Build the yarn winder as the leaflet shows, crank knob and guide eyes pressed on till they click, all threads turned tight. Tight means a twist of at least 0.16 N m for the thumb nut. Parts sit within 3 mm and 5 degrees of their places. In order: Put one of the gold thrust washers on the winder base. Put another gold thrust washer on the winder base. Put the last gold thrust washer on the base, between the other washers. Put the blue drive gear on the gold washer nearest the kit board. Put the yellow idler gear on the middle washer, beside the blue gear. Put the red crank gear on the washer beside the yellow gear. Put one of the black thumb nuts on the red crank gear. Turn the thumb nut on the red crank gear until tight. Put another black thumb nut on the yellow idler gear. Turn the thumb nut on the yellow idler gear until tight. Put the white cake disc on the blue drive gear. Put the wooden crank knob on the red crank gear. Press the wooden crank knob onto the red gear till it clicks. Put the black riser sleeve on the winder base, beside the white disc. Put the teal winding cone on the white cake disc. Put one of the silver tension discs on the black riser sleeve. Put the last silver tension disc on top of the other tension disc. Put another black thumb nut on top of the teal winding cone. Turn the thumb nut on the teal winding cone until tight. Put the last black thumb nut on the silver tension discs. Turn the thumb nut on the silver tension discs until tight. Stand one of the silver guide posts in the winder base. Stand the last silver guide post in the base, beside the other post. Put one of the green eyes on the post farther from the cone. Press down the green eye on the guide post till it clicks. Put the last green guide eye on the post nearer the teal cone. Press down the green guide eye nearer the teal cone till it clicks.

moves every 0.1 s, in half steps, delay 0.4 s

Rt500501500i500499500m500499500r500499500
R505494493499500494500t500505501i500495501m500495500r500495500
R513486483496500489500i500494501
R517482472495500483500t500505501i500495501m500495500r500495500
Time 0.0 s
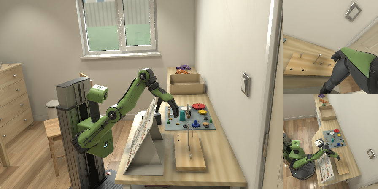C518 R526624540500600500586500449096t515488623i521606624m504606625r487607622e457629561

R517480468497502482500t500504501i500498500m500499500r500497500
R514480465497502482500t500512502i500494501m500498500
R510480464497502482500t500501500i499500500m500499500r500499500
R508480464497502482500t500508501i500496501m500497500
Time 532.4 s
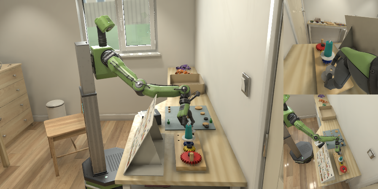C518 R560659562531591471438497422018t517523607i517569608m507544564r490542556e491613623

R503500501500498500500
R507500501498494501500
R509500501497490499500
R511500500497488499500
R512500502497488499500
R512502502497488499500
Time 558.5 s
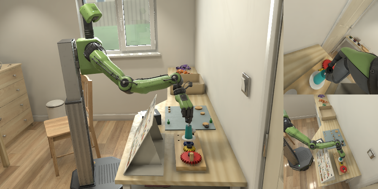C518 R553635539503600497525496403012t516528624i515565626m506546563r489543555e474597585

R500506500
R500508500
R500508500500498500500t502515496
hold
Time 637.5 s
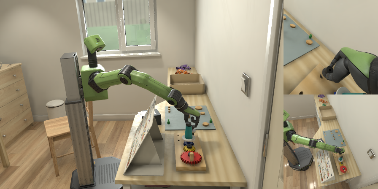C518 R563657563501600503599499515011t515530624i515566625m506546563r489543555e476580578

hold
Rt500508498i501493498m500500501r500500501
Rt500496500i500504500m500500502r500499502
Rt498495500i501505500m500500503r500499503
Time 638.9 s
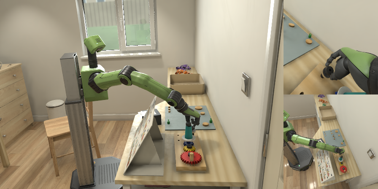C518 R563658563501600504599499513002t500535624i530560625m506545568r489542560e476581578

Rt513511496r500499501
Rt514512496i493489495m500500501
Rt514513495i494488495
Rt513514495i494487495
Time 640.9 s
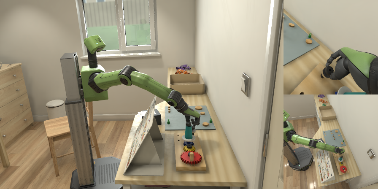C518 R563658563501600504599499513003t500535624i529560625m506545569r489541561e476581578

Rt514511496i493489495
Rt514513496i493488495
Rt514514495i494487495
Ri495486495
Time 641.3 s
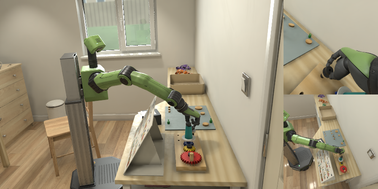C518 R563658563501600504599499513005t503534624i527561626m506545569r489541561e476581578

Rt511517495
Rt504501500i497500500
Rt503498499i499503500
Rt502497499i500504500
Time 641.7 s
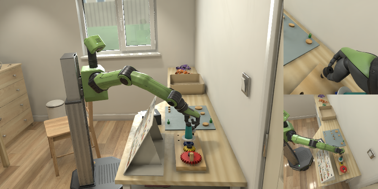C518 R563658563501600504599499513011t510529625i519565625m506545569r489541561e476581578

Rt499498500i502503500
R500500500t492500500i508501500
Rt486504500i513496500
Rt486507500i514493500
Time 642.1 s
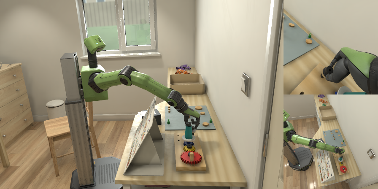C518 R563658563501600504599498513015t514527624i515569625m506545569r489541561e476581578

Rt492508500i508492500
Rt501511499i500490498
Rt509514498i494486496
Rt511515497i492485495
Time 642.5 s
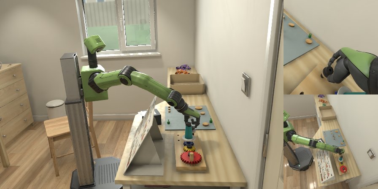C518 R563658563501600504599499513015t504527624i526568626m506545569r489541561e476581578

Rt513510499i493489497
hold
Rt514510498i494489496
Rt514511497i494488495
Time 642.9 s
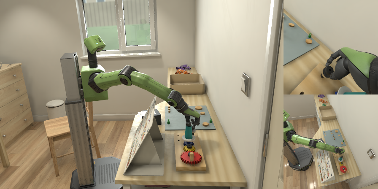C518 R563658563501600504599499513003t501535624i530560625m506545569r489541561e476581578

Rt514512496i493488495
Rt514514495
Rt513515495i494486495
Rt512517495
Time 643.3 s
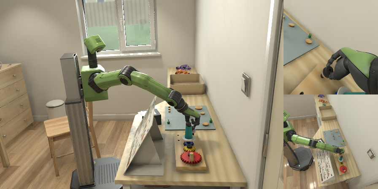C518 R563658563501600504599499513007t504532625i526563626m506545569r489541561e476581578

hold
Rt503499499i498501499
Rt500496499i499504500
Rt499496499i501504500
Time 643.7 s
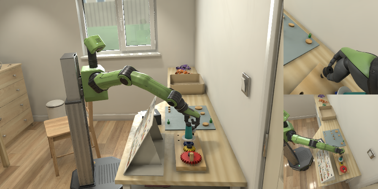C518 R563658562501600504599498513012t511529625i518566626m506545569r489541561e476581578

Rt494498500i506502500
Rt488502500i511498500
Rt485507500i514494500
Rt489509500i511492500
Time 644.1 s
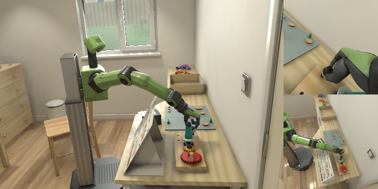C518 R563658563501600504599499513016t515526624i515569625m506545569r489541561e476581577

Rt497510500i503491499
Rt506513499i496488497
Rt511515498i492486496
Rt513510499i493489497
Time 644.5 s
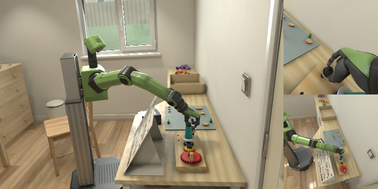C518 R563658563501600504599499513010t500530624i530565626m506545569r489541561e476581578

Rt513509499
Rt513510498i494489496
Rt512511497
Rt513512496i494488495
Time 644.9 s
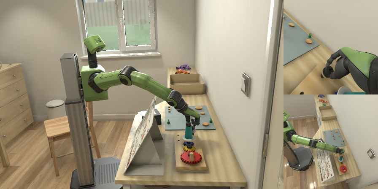C518 R563658563501600504599499513002t501536624i529560625m506545569r489541561e476581578

Rt513513495i494488494
Rt513514495i494487495
Rt511516495i495486495
Rt509516495
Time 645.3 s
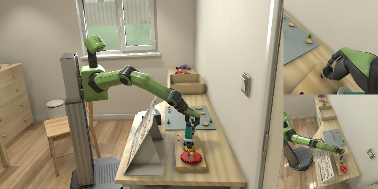C518 R563658563501600504599498513007t505532625i525563626m506545569r489541561e476581578

Rt502500499i497501500
Rt501497499i499504500
Rt500496499i500505500
Rt497497500i504503500
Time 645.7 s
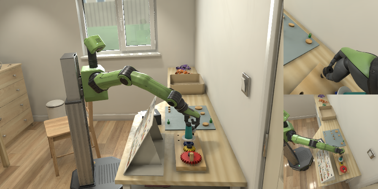C518 R563658563501600504599498513011t514530625i516566625m506545569r489541561e476581578

Rt490500500i509500500
Rt486505500i514496500
Rt486508500i513493500
Rt494509500i507492499
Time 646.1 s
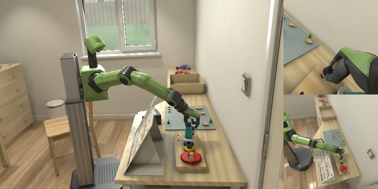C518 R563658563501600504599499513017t515526624i515570625m506545569r489541561e476581578

Rt503511499i498489498
Rt510514498i493486496
Rt511514498i492486496
Rt513509499i494490497
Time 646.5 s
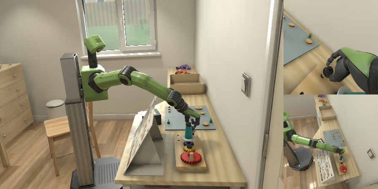C518 R563658563501600504599499513010t499531624i531565626m506545569r489541561e476581578

hold
Rt514510498i495490496
Rt514511496i494489495
Rt514512496i493489495
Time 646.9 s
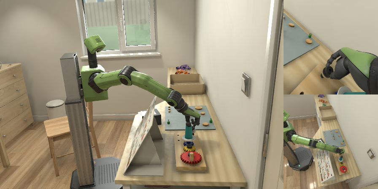C518 R563658563501600504599499513002t501536624i528560625m506545569r489541561e476581578

Rt513513495i493487495
Rt512515495
Rt511516495i497486496
hold
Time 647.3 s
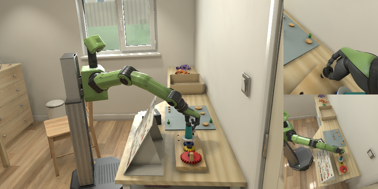C518 R563658563501600504599499513007t506532624i525563625m506545569r489541561e476581578

Rt503499500i497503500
Rt501496500i498505500
Rt499496499i501504499
Rt494498500i507502500
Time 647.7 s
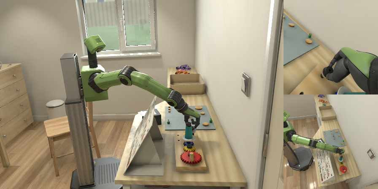C518 R563658562501600504599498513012t514529625i516566626m506545569r489541561e476581577

R500500500t487503500i512498500
Rt485507500i514494500
Rt490508500i510492500
Rt499510499i502490499
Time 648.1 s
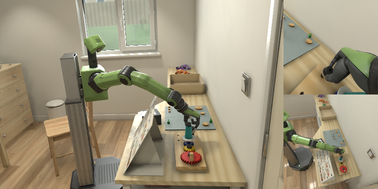C518 R563658563501600504599499513017t514526624i516570625m506545569r489541561e476581578

Rt508513498i495487497
Rt512515497i492485495
Rt513510499i493489497
hold
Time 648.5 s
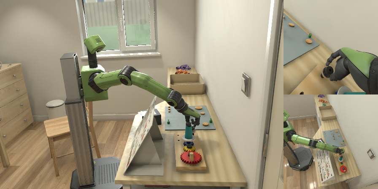C518 R563658563501600504599499513008t499532625i531564625m506545569r489541561e476581578

Rt513510498i494489496
Rt513511497i493489495
Rt514512496
Ri494488495
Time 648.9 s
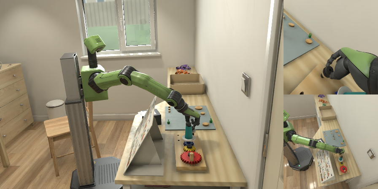C518 R563658563501600504599499513004t502534625i528561626m506545569r489541561e476581578

Rt513515495i495486495
Rt512516495i496485495
Ri497485495
Rt504500499i497501500
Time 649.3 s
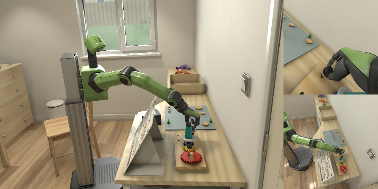C518 R563658563501600504599499513009t507531625i523564626m506545569r489541561e476581578

Rt502497499i498504500
Rt501497499i500504500
Rt496498500i504502500
Rt490501500i511499500
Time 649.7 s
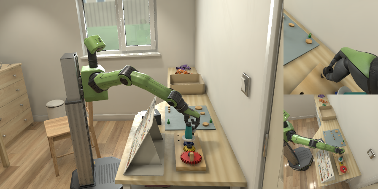C518 R563658563501600504599499513012t514528625i516566625m506545569r489541561e476581577

Rt485505500i514495500
Rt487508500i513493500
Rt495509500i505492499
Rt505512499i497488497
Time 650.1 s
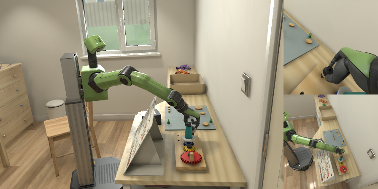C518 R563658563501600504599499513017t510525624i520570626m506545569r489541561e476581578

Rt511515498i492485496
Rt514511499i493488497
Rt513510499
Rt513510498i494489496
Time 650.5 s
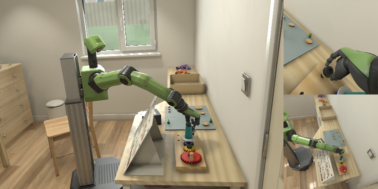C518 R563658563501600504599499513004t500534624i531561625m506545569r489541561e476581578

Rt513511497i493488495
Rt513512496i493488495
Rt514513496i494487495
Rt513515495i494487495
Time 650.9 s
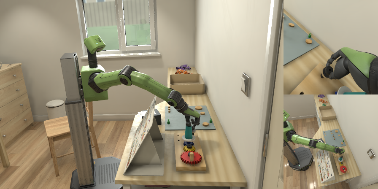C518 R563658563501600504599499513005t503533625i528562626m506545569r489541561e476581578

Rt513516495i495486495
Ri496485495
Rt505500499i497500499
Rt501498499i498502499
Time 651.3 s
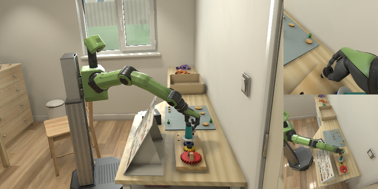C518 R563658563501600504599498513010t507530625i522565626m506545569r489541561e476581578

Rt500496499i500504499
Rt498497500i503503500
Rt492500500i508500500
Rt486504500i513496500
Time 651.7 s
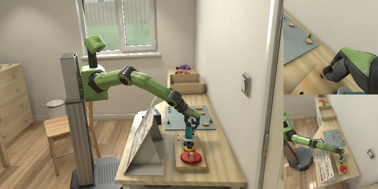C518 R563658563501600504599498513014t515528624i515568625m506545569r489541561e476581577

Rt485507500i513493500
Rt491508500i508492500
Rt501511500i500490499
Rt510514499i494486497
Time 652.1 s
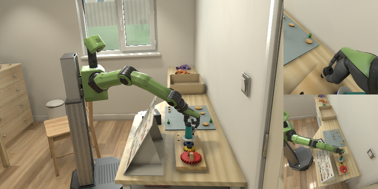C518 R563658563501600504599499513016t507526624i523569625m506545569r489541561e476581578

Rt512515498i492486496
Rt513509499i494489497
Rt513509498i494490496
Rt513510497
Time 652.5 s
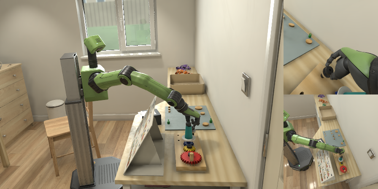C518 R563658563501600504599499513002t500536625i530560625m506545569r489541561e476581578

Rt513511497i494489495
Rt513512496i494488495
Rt513513495i493487495
Rt512514495
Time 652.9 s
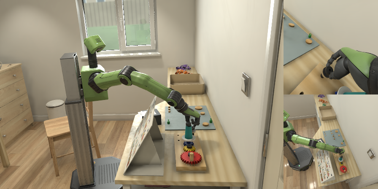C518 R563658563501600504599498513006t504533625i527562626m506545569r489541561e476581577

Rt511516495i496486495
hold
Rt503499500i498502500
Rt501496499i499505500
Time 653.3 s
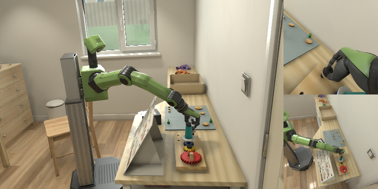C518 R563658563501600504599499513010t510530625i520565626m506545569r489541561e476581577

Rt500496499i500505500
Rt495498500i505502500
R500500500t488501500i511498500
Rt485506500i514494500
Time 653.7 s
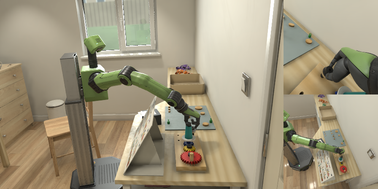C518 R563658562501600504599498513013t515528625i516567625m506545569r489541561e476581577

Rt488508500i511492500
Rt497510500i503491499
Rt506513499i496488497
Rt512515498i493485496
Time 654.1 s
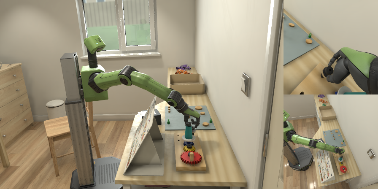C518 R563658563501600504599499513016t507526624i524569626m506545569r489541561e476581578

Rt513509499i494489497
hold
Rt512509498i493490496
Rt513510497i493489495
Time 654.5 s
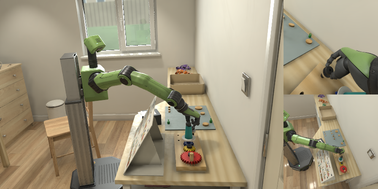C518 R563658563501600504599499513002t501536624i529560625m506545569r489541561e476581578

Rt514511496i493489495
Rt514513496i494488495
Rt513514495i494487495
hold
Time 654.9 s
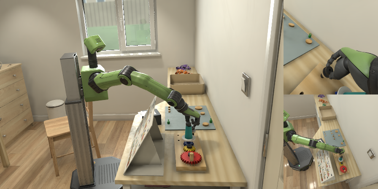C518 R563658563501600504599499513005t504534625i527562626m506545569r489541561e476581578

Rt510516494i497485495
Rt503500500i497501500
Rt502497500i498504500
Rt501496500i500505500
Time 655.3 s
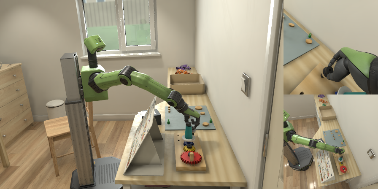C518 R563658563501600504599498513011t511530625i519566626m506545569r489541561e476581577

Rt497497500i503503500
Rt491500500i510500500
Rt486505500i514495500
Rt486508500i513493500
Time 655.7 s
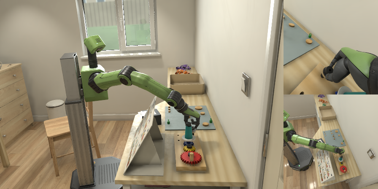C518 R563658563501600504599498513015t515527625i515569626m506545569r489541561e476581577

Rt493509499i506492499
Rt503512499i498489498
Rt510514498i493486496
Rt512514498i493486496
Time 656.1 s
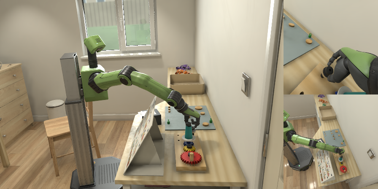C518 R563658563501600504599499513014t504528625i527568626m506545569r489541561e476581578

Rt513509499i494489497
Rt513509498i494489496
Rt514510497
Ri494488495
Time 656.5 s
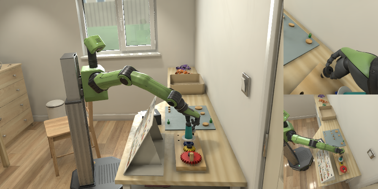C518 R563658563501600504599499513002t501536624i529561625m506545569r489541561e476581578

Rt514513496i493488495
Rt514513495i493487495
Rt513515495i494486495
Rt512516495
